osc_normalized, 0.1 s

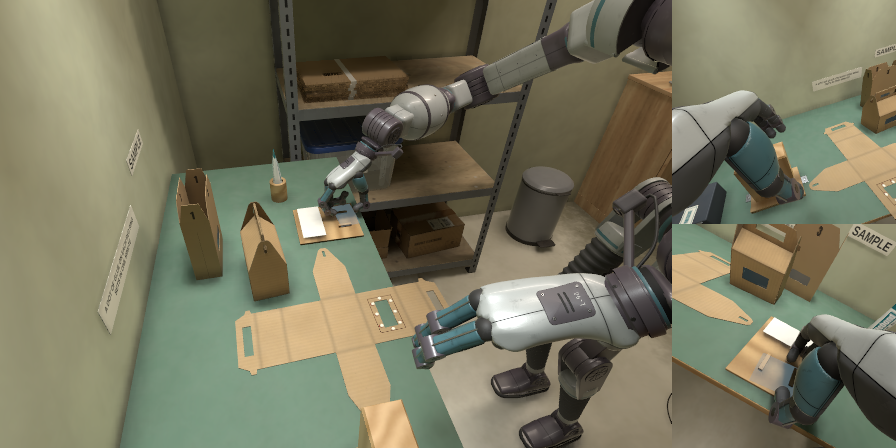R 681 -281 16, 1 18 -98, 100 9 2, 28, tips 24 25 133, 25 92 135, 9 54 92. L 679 341 282, 21 -33 -92, -98 -4 -21, 90, tips 21 -3 153, 30 -113 155, 6 -113 154. Base. Camera 895 598 697, -16 -77 -62, -98 21 0

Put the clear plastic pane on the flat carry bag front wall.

[0.001, 0.000, -0.009, 0.000, 0.000, 0.000, 0.52, 0.000, 0.000, 0.000, 0.000, 0.000, 0.000, 0.000, 0.000, 0.000, 0.000, 0.000, 0.000, 0.000, 0.000, 0.000, -0.51, 0.000, 0.000, 0.000, 0.000, 0.000, 0.000, 0.000, 0.000, 0.000, 0.000, 0.000, 0.000]
